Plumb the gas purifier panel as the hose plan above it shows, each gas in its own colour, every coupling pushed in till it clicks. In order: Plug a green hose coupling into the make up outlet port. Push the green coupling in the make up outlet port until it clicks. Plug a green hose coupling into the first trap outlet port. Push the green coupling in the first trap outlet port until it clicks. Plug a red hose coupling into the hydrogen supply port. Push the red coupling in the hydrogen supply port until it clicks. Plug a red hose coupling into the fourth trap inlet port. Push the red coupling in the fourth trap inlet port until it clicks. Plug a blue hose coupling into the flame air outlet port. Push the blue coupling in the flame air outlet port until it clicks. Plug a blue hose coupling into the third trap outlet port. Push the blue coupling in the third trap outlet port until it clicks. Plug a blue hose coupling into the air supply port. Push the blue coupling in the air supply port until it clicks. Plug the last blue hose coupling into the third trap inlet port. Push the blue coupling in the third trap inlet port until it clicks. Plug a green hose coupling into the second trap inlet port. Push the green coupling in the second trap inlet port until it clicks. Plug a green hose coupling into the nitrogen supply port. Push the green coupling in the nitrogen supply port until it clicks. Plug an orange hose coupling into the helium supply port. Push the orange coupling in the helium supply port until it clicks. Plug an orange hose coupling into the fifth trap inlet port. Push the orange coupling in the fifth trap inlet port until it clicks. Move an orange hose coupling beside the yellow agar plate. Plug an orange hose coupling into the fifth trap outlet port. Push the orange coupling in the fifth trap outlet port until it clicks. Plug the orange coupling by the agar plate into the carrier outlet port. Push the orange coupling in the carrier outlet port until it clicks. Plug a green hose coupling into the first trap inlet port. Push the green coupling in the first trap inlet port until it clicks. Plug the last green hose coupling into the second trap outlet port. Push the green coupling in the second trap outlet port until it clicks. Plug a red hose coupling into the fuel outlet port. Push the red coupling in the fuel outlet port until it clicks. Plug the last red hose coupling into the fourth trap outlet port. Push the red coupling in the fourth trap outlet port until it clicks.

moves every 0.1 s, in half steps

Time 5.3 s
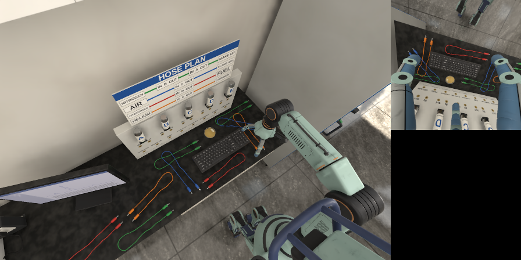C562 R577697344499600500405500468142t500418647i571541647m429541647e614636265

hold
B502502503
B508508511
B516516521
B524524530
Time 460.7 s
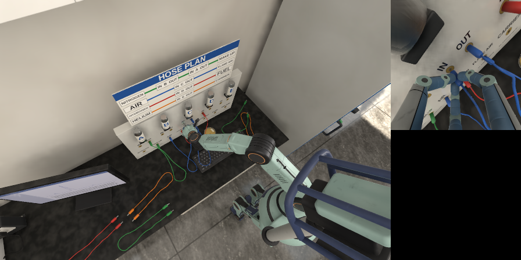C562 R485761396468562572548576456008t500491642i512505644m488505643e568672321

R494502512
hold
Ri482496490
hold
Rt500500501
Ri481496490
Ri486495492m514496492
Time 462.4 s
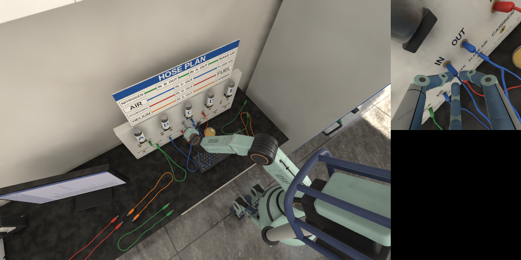C562 R487761392468561572548576457017t500484645i515508645m485508645e570669319

Ri498500502m502500502
Rt500503501i497499501m503499501
Rt500505500i495498500m505498500
Rt500505500i495497500m505497500
Rt500505500i495497500m505497500
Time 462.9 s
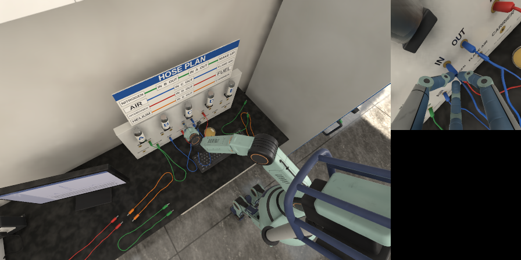C562 R487761392468561572548576457007t500489647i510506647m490506647e570669319

Rt500505500i495497500m505497500
Rt500505500i494497499m505497499
Rt500505500i494497499m505497499
Rt500505500i494496499m506496499
R498500502t500506500i493496499
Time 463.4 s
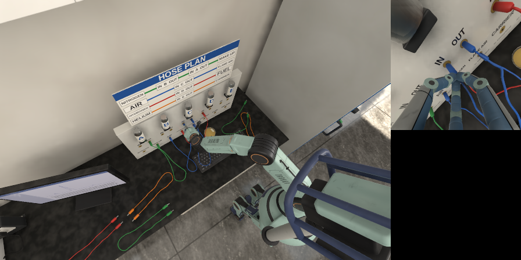C562 R488761392468561572548576456000t500493648i507504649m493505649e570669319

R494498508t500507499i492496498m507495498
R490496516t500508496i490494494m509494494
R486494520t500514492i482488488m518489489
R486494520t500514492i482487488m518488488
R484494524t500509496i487489493m513490493
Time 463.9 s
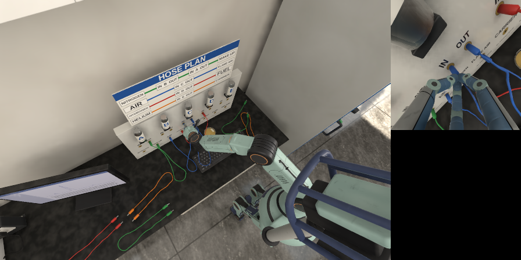C562 R486759393469562572549575456000t500498647i506508650m493508649e569670319

R484496526
R484500524t500507496i487488492
R486500520
Ri487485491
R488502520
hold
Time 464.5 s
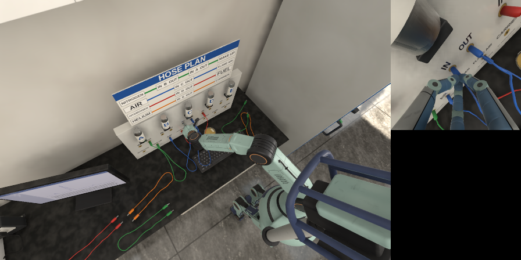C562 R485758395469563571549575455001t500500646i506511650m494510650e569671320

hold
hold
hold
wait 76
R496502506t500504498i488486492m513488492
R504500494t500496499i495490494m506493494
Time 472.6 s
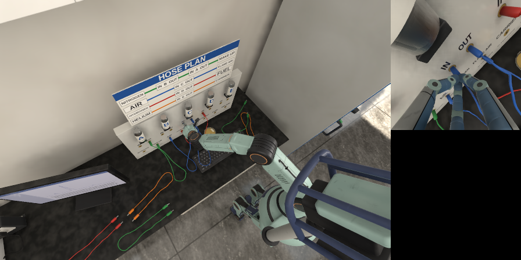C562 R485758395469563572549575456000t500500646i506510650m493509650e569670320

R510494482t500485500i506499496m494499496
R514486474t500481500i513503497m487503497
R516478472t500484501
R516474476
R514470480
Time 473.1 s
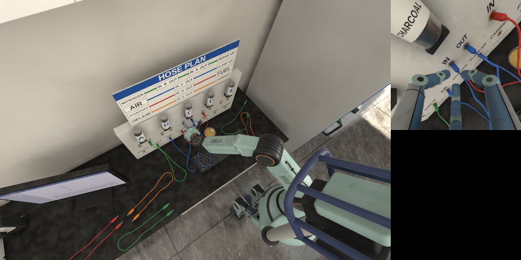C562 R489753388468561572548576457026t500479647i518510646m482510646e573664316

R510470484i502501500
R506480490
hold
hold
hold
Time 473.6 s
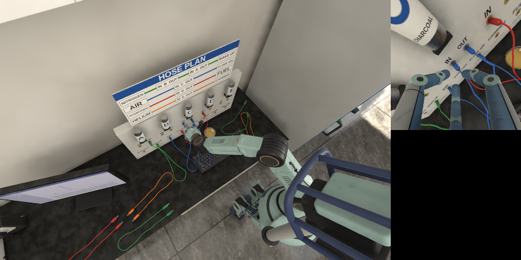C562 R490750386468561572548576457028t500478647i519511646m481511646e575661314

R520486494
R544476494
R572480512
R592492534
R598504548500504500500
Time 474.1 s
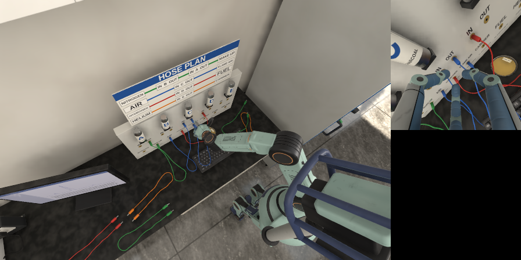C562 R508746390468561573548576457028t500478647i519511646m481511646e585653314

R596512554498508502500
R592516558498514502500
R590520558498520502500
R588522560498526502500
R588522562498528504500
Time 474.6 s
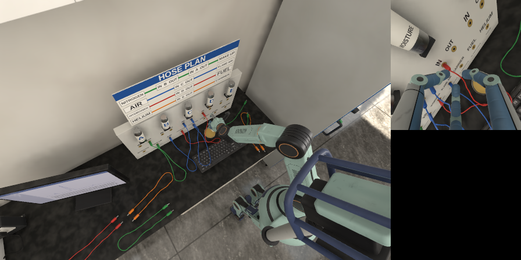C562 R533751406479562576538577448028t500478647i519511646m481511646e593651320

R586526564498528504500
R584526564498528504500
R584528564498528504500
R584530564498528504500
R582532564498528504500
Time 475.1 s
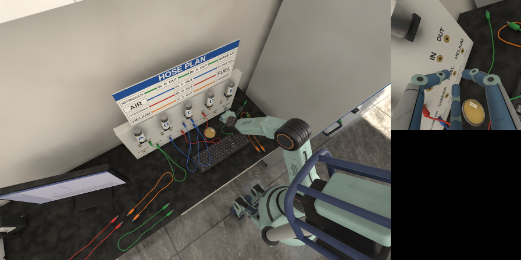C562 R557759424496563577519577438028t500478647i519511646m481511646e596655329

R580530564500528504500
R582534564500528504500
R582536564500530504500
R580536564500530504500
R576538564500530506500
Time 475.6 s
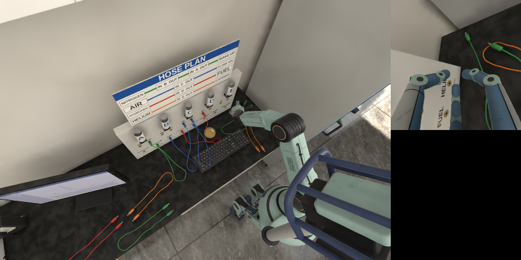C562 R578768440513564576500576435028t500478647i519511646m481511646e599664342

R576542564502532506500
R576546564502534506500
R572550564502534506500
R566554560502534506500
R556556550502530504500
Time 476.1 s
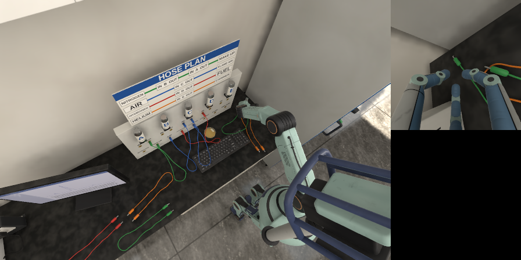C562 R598781457532565569475576440028t500478647i519511646m481511646e602680356

R542554538502524504500
R524542524502514502500
R512528512502506500500
R504516504
R500506502500500500500
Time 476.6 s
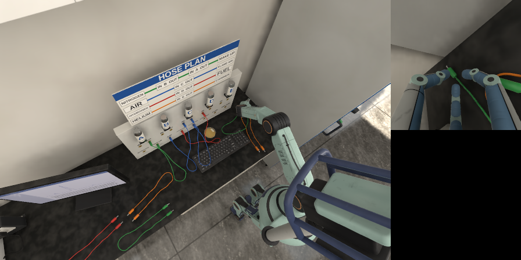C562 R605791463539565565467576444028t500478647i519511646m481511646e602692362

R498504502
hold
R500500500
hold
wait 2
R500508522
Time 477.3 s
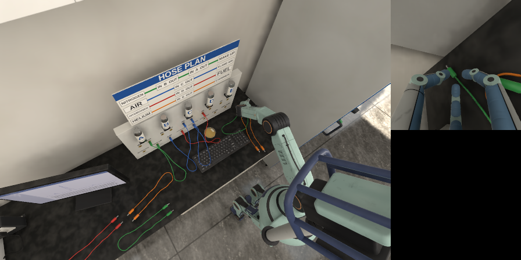C562 R605792463539565565467576444028t500478647i519511646m481511646e602692362

R502514544
R504518552
R504516548
R502518528
R500520510
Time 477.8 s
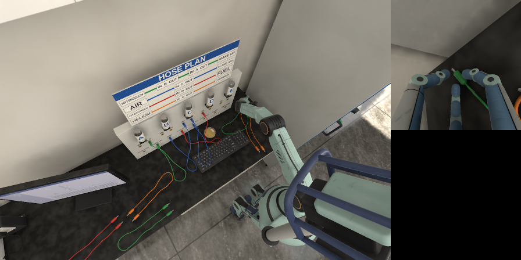C562 R606796474539565565467576444028t500478647i519511646m481511646e603705367

R500518502
R500516500t500501500i499499500m501500500
R500512500t500505498i496498498m505498498
R500510500t500508497i491496497m509497497
R500510500t500511496i488495495m512495495
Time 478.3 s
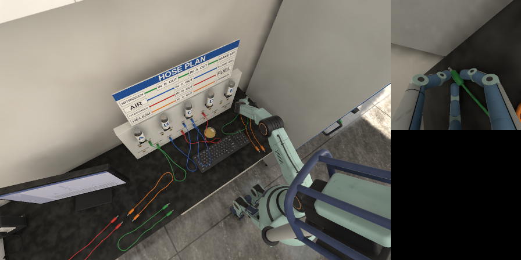C562 R606799475539565565467576444021t500481646i517507645m483507645e603707367

R500508500t500509496i489496495m510496495
R500506500i490497496m509497496
R500508500m510498496
Rt500503499
R500510500
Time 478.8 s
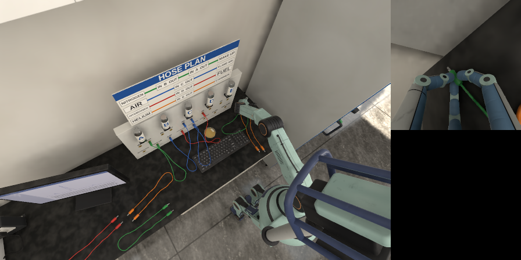C562 R606800475539565565467576444010t500488643i513503643m488503643e603708367

Rt500504499m509499497
R502508500i490500497m509500497
R502502500
R502492500i490500496
R504480496m510499496
R506466492i489498495m510498495
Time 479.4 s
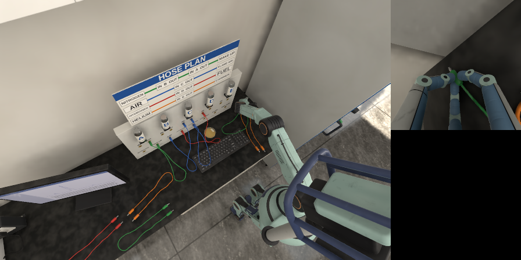C562 R606798474539565565467576444009t500490643i513505644m487504644e603706367

R504460492t500501499
R502462496m511498495
R500476500
R500490502
R500496500
